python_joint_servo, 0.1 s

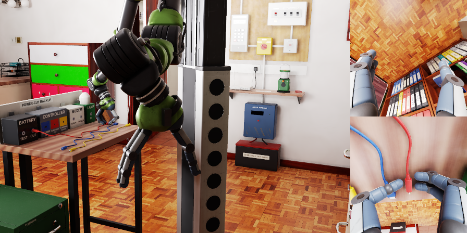R joints 77 22 43 -19 -98 -29, 139 -634 800, 2 -2 -100, 71 -71 3, 20, tips 0 -19 128, 12 19 131, -12 18 131. L joints 58 33 61 -36 -113 -67, 316 716 1007, 0 0 -100, -100 0 0, 126, tips 0 75 145, 12 -74 147, -12 -74 147. Torso joints 796. Base. Camera 550 1373 1261, -37 -91 -20, -93 37 1
right.servo_j([1.350, 0.388, 0.743, -0.339, -1.708, -0.511])
right.gripper.move(0.020)
right.move_thumb(0.000, -0.019, 0.128)
right.move_index(0.012, 0.019, 0.131)
right.move_middle(-0.012, 0.018, 0.131)
left.servo_j([1.017, 0.579, 1.063, -0.636, -1.974, -1.174])
left.gripper.move(0.126)
left.move_thumb(0.000, 0.075, 0.145)
left.move_index(0.012, -0.074, 0.147)
left.move_middle(-0.012, -0.074, 0.147)
torso.move(0.796)
base.move(0.000, 0.000, 0.000)

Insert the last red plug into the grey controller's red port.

right.servo_j([1.350, 0.392, 0.728, -0.338, -1.695, -0.507])
right.gripper.move(0.021)
right.move_thumb(0.000, -0.020, 0.130)
right.move_middle(-0.012, 0.019, 0.131)
left.servo_j([1.016, 0.578, 1.067, -0.637, -1.977, -1.175])
